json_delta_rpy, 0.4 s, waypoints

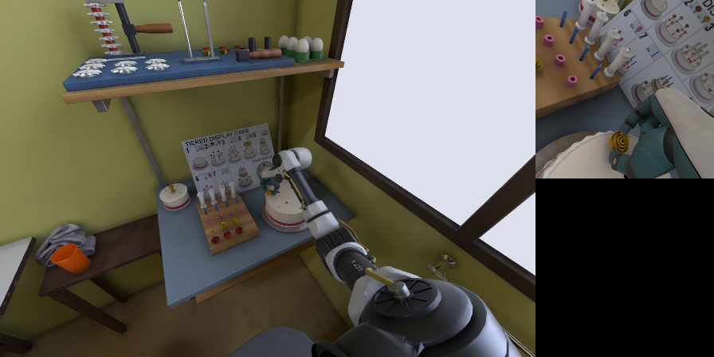R 569 -373 119, 0 1 -100, 90 43 0, 13, tips 15 28 124, 15 66 125, 6 45 63, -10 43 56, -22 42 51. Base. Head -32 40. Camera 65 -50 699, 65 -40 -65, -53 -85 0

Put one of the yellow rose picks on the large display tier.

{"arm": {"position": {"x": 0.3, "y": -0.6, "z": -0.9}, "rotation": {"roll": 0.0, "pitch": 0.1, "yaw": 0.0}, "grip": 0.19, "thumb": {"thumb_x": 0.0, "thumb_y": -4.9, "thumb_z": 0.2}, "index": {"index_x": 0.1, "index_y": 4.8, "index_z": 0.2}, "middle": {"middle_x": 0.0, "middle_y": 0.0, "middle_z": -0.1}, "ring": {"ring_x": -0.3, "ring_y": -0.6, "ring_z": 0.2}, "little": {"little_x": 0.6, "little_y": -0.8, "little_z": 0.2}}, "base": {"forward": 0.1, "left": 0.0, "turn_left": 0.0}}
